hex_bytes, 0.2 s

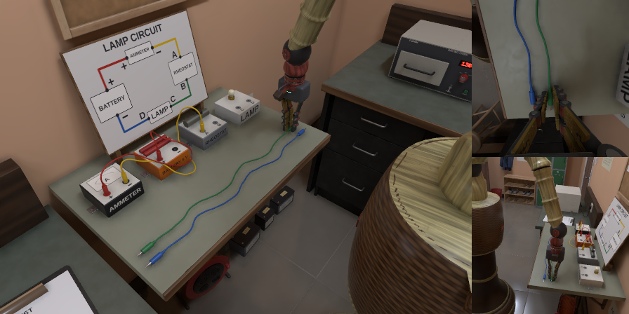R 189 689 949, 5 100 6, -76 0 65, 12. Base. Camera 710, 0 66 75, 100 0 0

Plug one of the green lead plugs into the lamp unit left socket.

7FF8037EC800800800FFB800800800
